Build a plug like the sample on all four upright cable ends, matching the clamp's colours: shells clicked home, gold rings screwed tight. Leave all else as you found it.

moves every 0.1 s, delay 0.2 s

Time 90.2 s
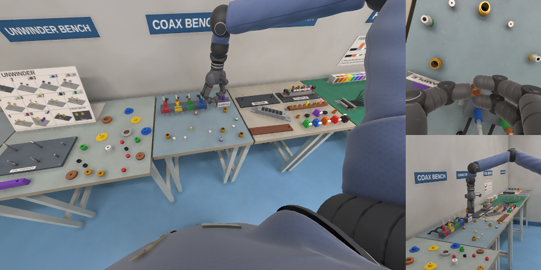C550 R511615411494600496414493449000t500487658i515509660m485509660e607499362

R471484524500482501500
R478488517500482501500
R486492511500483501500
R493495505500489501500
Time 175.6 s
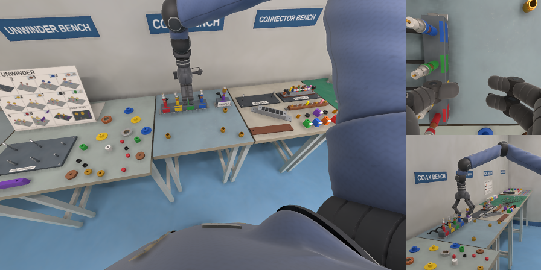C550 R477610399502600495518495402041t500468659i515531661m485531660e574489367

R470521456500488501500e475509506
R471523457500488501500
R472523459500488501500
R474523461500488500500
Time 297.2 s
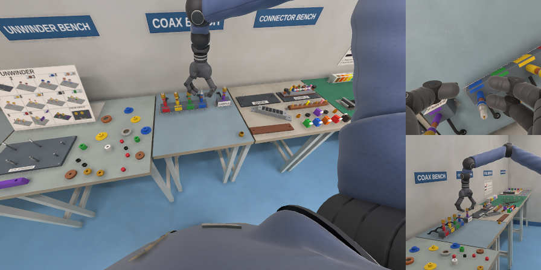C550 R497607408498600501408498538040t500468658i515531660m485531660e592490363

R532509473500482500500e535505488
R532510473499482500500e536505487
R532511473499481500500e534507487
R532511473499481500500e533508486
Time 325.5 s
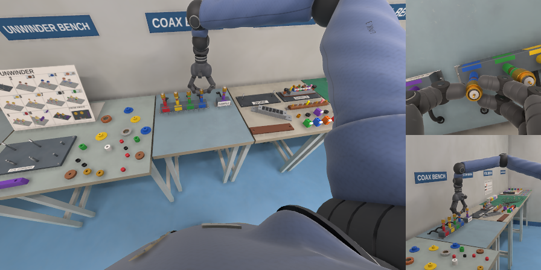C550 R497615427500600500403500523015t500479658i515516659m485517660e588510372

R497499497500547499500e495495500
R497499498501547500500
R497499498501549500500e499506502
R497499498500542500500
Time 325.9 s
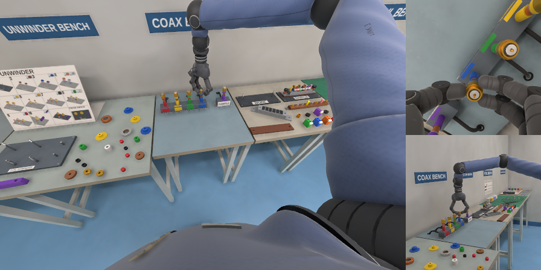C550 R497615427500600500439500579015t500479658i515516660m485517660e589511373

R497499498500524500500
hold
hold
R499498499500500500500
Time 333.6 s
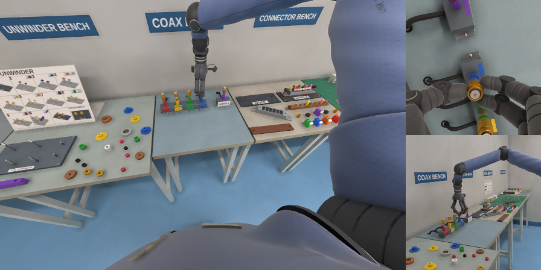C550 R497615428500600499478499402014t500481658i515519660m485516660e583496368

R498497496500551500500e503516506
R498497496500551500500e503514505
R498497496501551500500e503514505
R497497496501551499500e502515505
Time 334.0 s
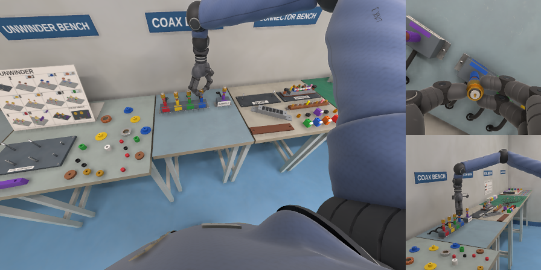C550 R497615428500600500418500443014t500481658i515519660m485516660e585501370

R497497496500551499500e501515505
R497497496500546500500i500487493m500489494e499509503
R496497496500535500500e495494499
R496497496500524499500e490482496
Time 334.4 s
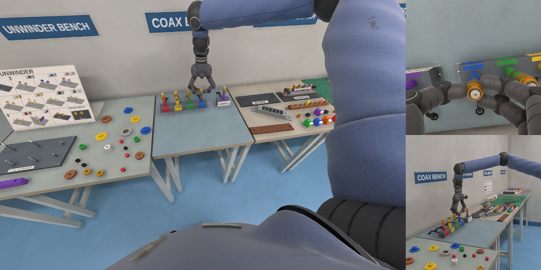C550 R497615427500600500401500512014t500481658i515519660m485516660e587507371

R496498496500520499500e488478495
R496498496500520499500e491487497
R496497496500520500500e496499500
R496498496500519500500e498506503
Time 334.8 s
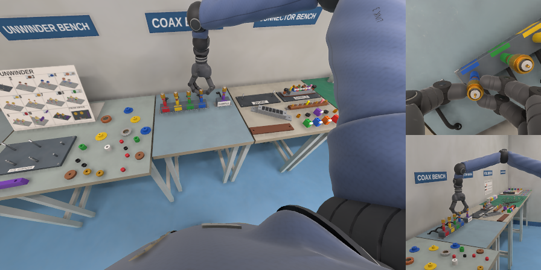C550 R497616427500600500412500547014t500481658i515519660m485516660e586501370

R496498496500519499500e495499501
R496498497500519499500e491492499
R495498497500519499500e493496500
R495498497500519500500e496503502
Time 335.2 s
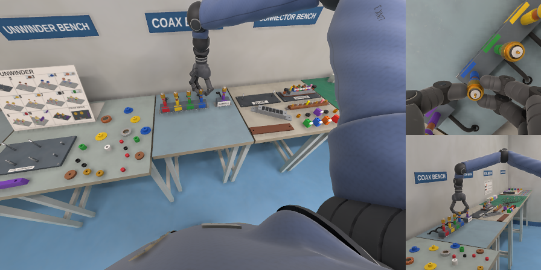C550 R497615427500600500429500570014t500481658i515519660m485516660e586500369

R495498497500520500500
R496498497499520500500
R495498497499520499500
R495498497500519499500
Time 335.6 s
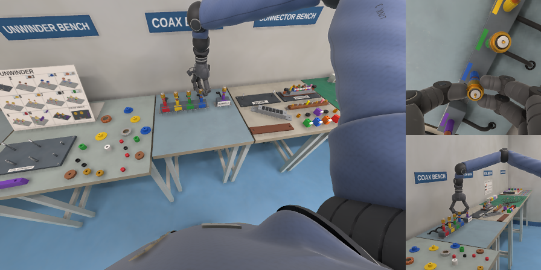C550 R497615427500600501452499587014t500481658i515519660m485516660e585499369

R495498498500519500500e497505503
R496498498499517500500
R496498498499510500500
Rt500515492m500485493
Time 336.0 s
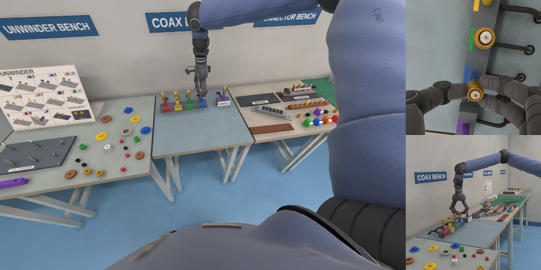C550 R497615427500600501477499597014t500481658i515517660m485518660e586502370

hold
hold
R499498499500500500500
hold
hold
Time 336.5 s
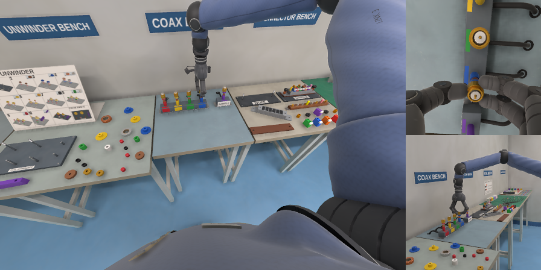C550 R497615427500600500483500598014t500481658i515517660m485519660e586502370

hold
R500499499500500500500
hold
hold
hold
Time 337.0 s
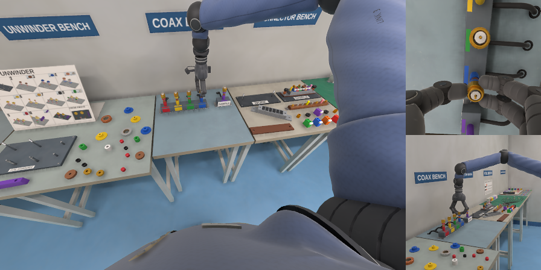C550 R497615427500600501482499598014t500482658i515517660m485519660e587502370

R498498499t500511494i500491494m500488494
R497498499499501500500t500504498i500496498m500495498
Rt500499500i500501500m500501500
Rt500498500i500502500m500502500
R498497499499500499500t500497500i500504500m500504500
R499496499499499499500t500496500i500505500m500504500
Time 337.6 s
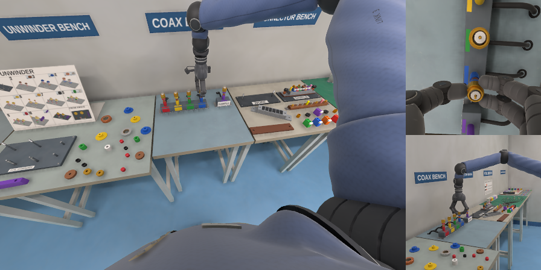C550 R497615427500600501483499599015t500480658i515517660m485519660e587503370

R499495499500492500500t500495500i500505500m500504500
R500495498500483500500t500497500m500502500
R500496498500469500500i500502500e496492498
R500498499500457500500e494489497
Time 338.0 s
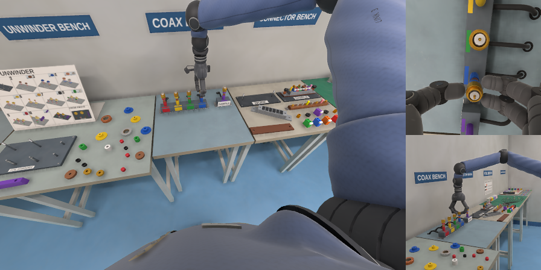C550 R496615427500600500479500598024t500476658i515522660m485523660e586502370

R500499499500450500500
R500499499500449500500e493488496
R499498499500449500500
R499498500500449500500
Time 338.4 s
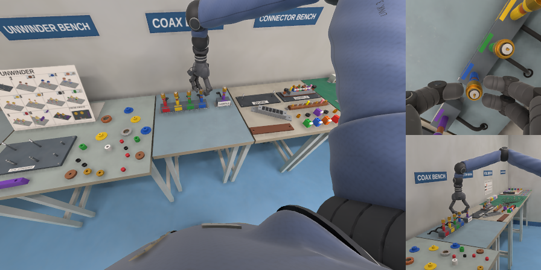C550 R497614427500600500430500572027t500474658i515524660m485524661e584497369

R500498500500449500500e491487496
R500499500500448500500
R499498500500447500500e488485495
R499499499500446500500
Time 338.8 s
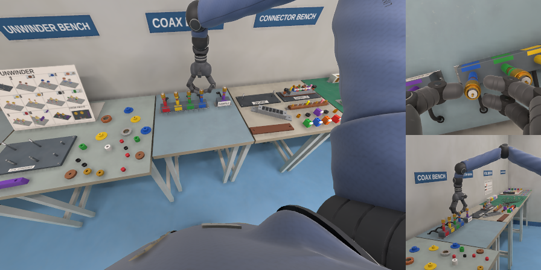C550 R497614427500600500400500505027t500474658i515524660m485524661e581491366

R499498499500447500500e487485494
R499499499500447500500
R499498499500446500500e485484493
R499498499500447500500
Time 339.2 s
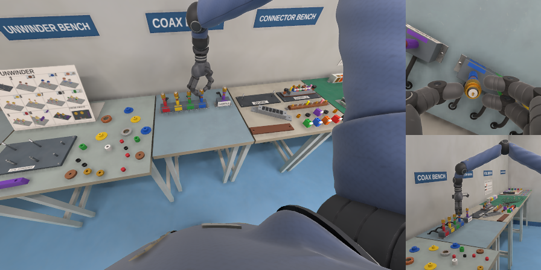C550 R497614428500600500424500435027t500474658i515524660m485524661e577484364

R499498499500447500500e483485493
R499499499500447500500
R498499498500447500500e482485493
R498498499500448501500
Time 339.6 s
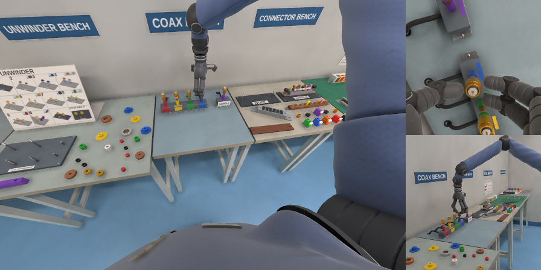C550 R496614428501600500491500400027t500474658i515524660m485524661e571476360

R499498499500450501500
R500499498500451500500e490495496
R499500498500452500500e494500500
R499500498500452500500e498503502
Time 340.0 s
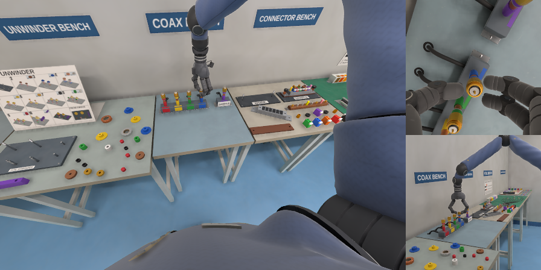C550 R496614428500600500562500422027t500474658i515524660m485524661e564470357

R499499499500452500500e500504503
R499500498500452500500e500504503
R499500498500452500500e500504503
R499500498500451500500e500504503
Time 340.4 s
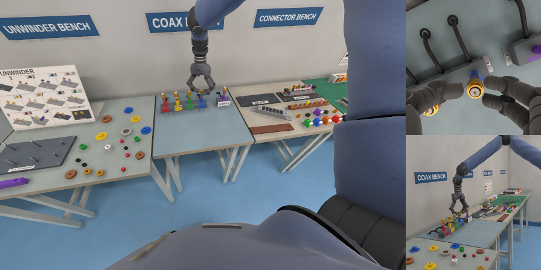C550 R496614427501600500598499480027t500474658i515524660m485524661e563469356

R499501497500451500500e499504503
R499500497500451500500t500499501e498504503
R500499498500460500500e499504503
R500499499500479500500
